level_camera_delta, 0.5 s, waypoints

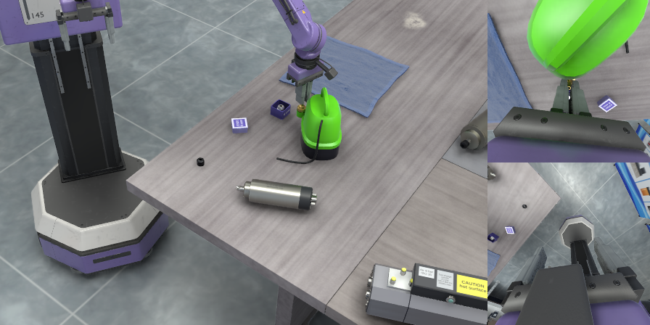R -354 851 1284, 0 100 0, -95 0 -31, 94. L 191 1146 1448, 0 100 0, -81 0 -59, 9. Camera 2007, 1 70 72, 100 -2 0

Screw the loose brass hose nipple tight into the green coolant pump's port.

R501500499 L501484500500482500515
